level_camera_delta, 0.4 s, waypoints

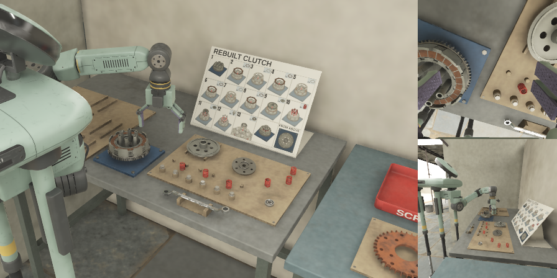R -133 758 1270, -1 100 0, 99 1 -15, 120. Base. Camera 856, 1 53 85, 100 -3 0

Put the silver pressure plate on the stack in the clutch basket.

R634540522501500499500 B500500500
